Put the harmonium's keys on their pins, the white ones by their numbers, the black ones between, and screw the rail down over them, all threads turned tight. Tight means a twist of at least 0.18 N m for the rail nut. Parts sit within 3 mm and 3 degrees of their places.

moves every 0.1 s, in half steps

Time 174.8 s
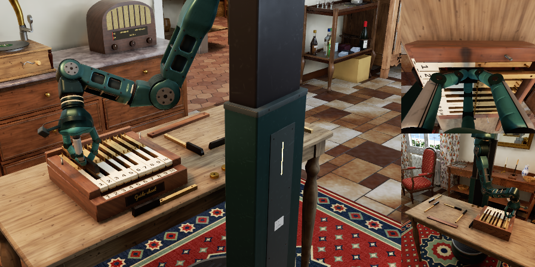C524 R415643531502600506482494598008t500491652i507504652m483510653e472605558

R501508498
R500510500500500500500
R499510502
R499514502
R500518500
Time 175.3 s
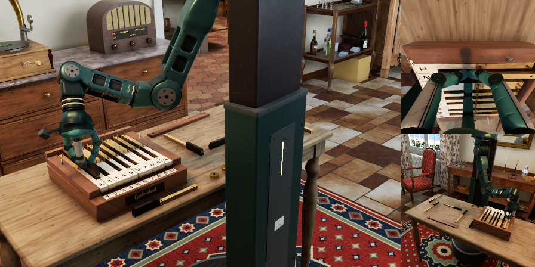C524 R415645531502600506482494598008t500491652i507504652m483510653e473605559

R500520500
R500520500
R500514500
hold
hold
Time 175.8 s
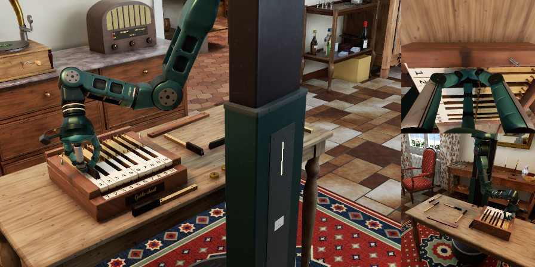C524 R415649530502600507482494598008t500491652i507504652m483510653e474606559

hold
hold
hold
R501502498
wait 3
Rt500501499i496498498m507496497
Rt500495500i503502499m503498498
R500500500t500488501i510506500m499501499
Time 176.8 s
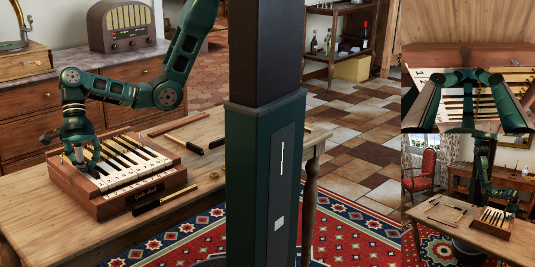C524 R415649530502600507482494598009t500490651i508504652m483510653e474606559

Rt500487501i512507500m497502499
Rt500490501i512507501
Rt500496500i506504500
Ri502501501
hold
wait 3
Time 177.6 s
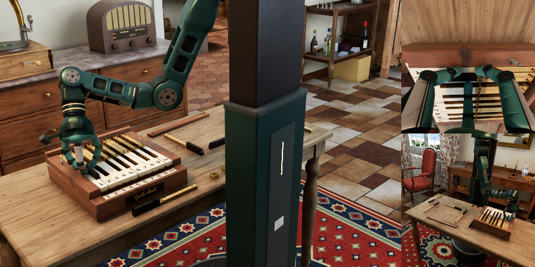C524 R415649530502600507482494598030t500477652i520512653m480512652e474606559

R500500500
R500492500
R500484500
R502474505500504500500
R505464518497512501500
